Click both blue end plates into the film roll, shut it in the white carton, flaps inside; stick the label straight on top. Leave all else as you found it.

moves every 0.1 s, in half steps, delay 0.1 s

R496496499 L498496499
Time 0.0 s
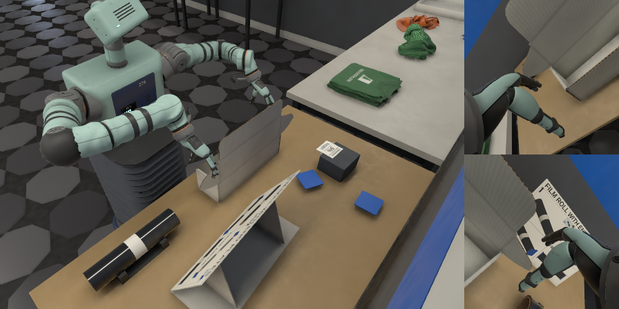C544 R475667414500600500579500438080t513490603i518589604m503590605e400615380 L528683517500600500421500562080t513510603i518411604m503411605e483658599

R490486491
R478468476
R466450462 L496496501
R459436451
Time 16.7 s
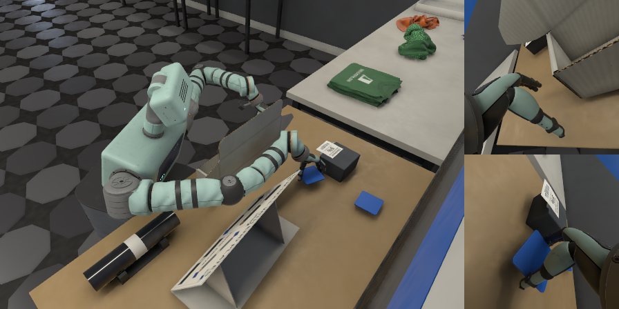C544 R572708446509597478594500534078t513492604i518586605m503580605e494669393 L534708518501600498405502530080t513510603i518411604m503411605e458679576

R485394489518504502500 L503454518486504483500
R483394486524506503500 L505444523482504478500
R482394484528508505500 L505444523479504474500
R480396483528508505500e494456471 L505450518479506473500
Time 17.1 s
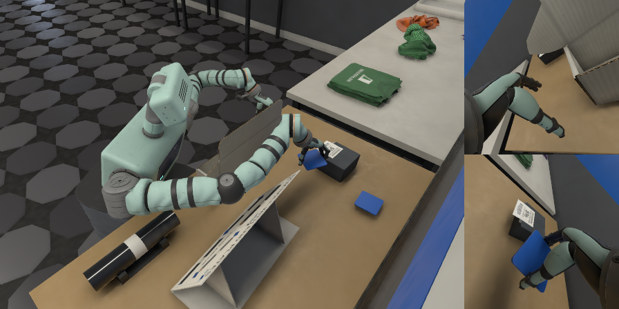C544 R568685443506600494595496530078t513492604i518586605m503580605e494659386 L536697522517597485408521532080t513510603i518411604m503411605e451688575

R480398483528508505500e491456474 L502462513479506473500
R480396483530508505500 L500474508477504472500
R480396483530506505500 L496484501477504474500
R482402484528506505500 L494494494479504474500
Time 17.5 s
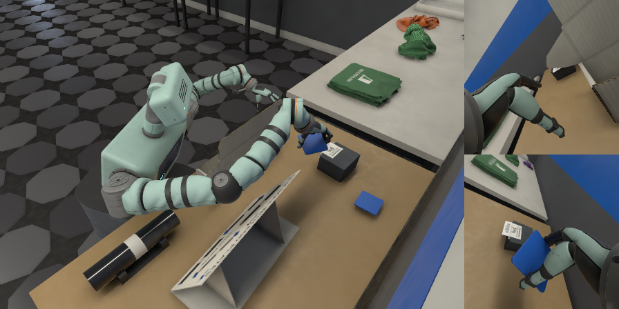C544 R564662441503599517597493523078t513492604i518586605m503580605e492650379 L537691523535588468416545530080t513510603i518411604m503411605e446703571

R484416484522506503500 L494498494482504478500
R487438490516506501500 L495498496486504483500
R492466493510504501500
L497496497
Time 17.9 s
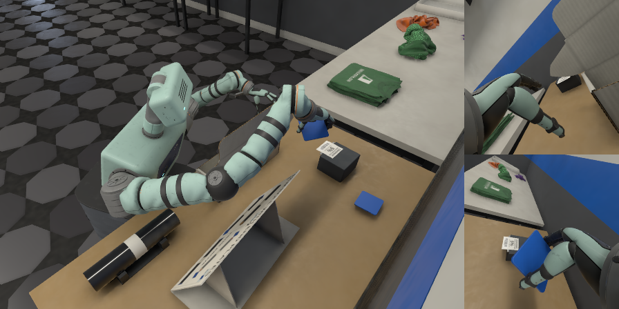C544 R562649439502596529598492518078t513492604i518586605m503580605e490645378 L537691522545579458423558526080t513510603i518411604m503411605e444714565

L497496497500500500500
Rt501512502
hold
R496496499 L498496499 B496498496
R496496499 B488495490
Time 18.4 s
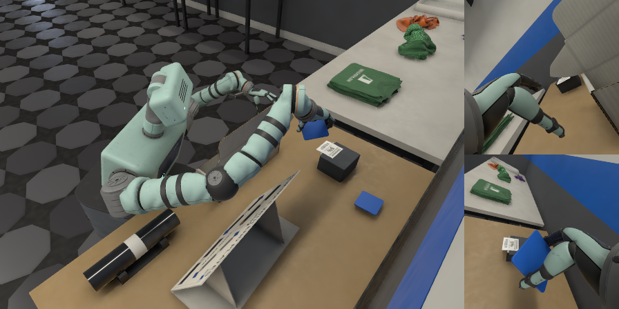C544 R562649439502596529598493518078t513492604i518586605m503580605e489645377 L537691522545579458423558526080t513510603i518411604m503411605e443713565

B480493483
B473490476
B465487470
B458485464
